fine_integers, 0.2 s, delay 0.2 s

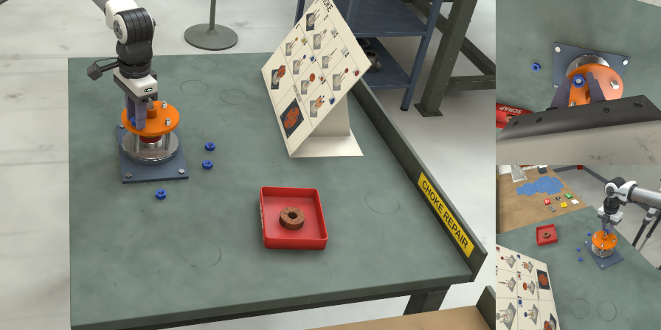R 633 -154 125, 0 0 -100, -20 98 0, 31. Base. Camera 323 -1219 896, 39 68 -62, 90 -43 10
63291,-15429,12527,3175,-31255,22,3132,0,0,0

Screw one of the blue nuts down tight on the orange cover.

63291,-15411,12514,15564,-27299,19,32,0,2,2
